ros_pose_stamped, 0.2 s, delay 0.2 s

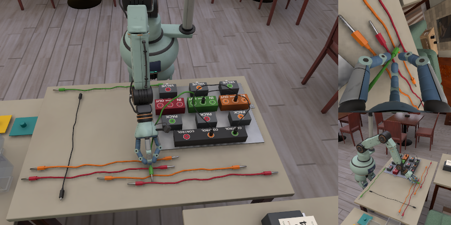R 654 60 36, 75 14 -65, 48 -79 38, 20, tips 0 -18 146, 15 9 146, -15 9 147. Base. Camera 1131 138 884, -65 -1 -76, -3 100 1
pose: {position: {x: 0.6540, y: 0.0598, z: 0.0362}, orientation: {x: 0.851, y: 0.315, z: 0.415, w: 0.071}}
gripper: {position: 0.0198}
thumb: {thumb_x: 0.0000, thumb_y: -0.0181, thumb_z: 0.1463}
index: {index_x: 0.0153, index_y: 0.0092, index_z: 0.1465}
middle: {middle_x: -0.0152, middle_y: 0.0091, middle_z: 0.1465}
base: {forward: 0.0000, left: 0.0000, turn_left: 0.000}

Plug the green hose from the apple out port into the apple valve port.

pose: {position: {x: 0.6599, y: 0.0605, z: 0.0165}, orientation: {x: 0.849, y: 0.320, z: 0.415, w: 0.068}}
gripper: {position: 0.0200}
index: {index_x: 0.0161, index_y: 0.0095, index_z: 0.1462}
middle: {middle_x: -0.0159, middle_y: 0.0096, middle_z: 0.1465}
base: {forward: 0.0000, left: 0.0001, turn_left: 0.000}
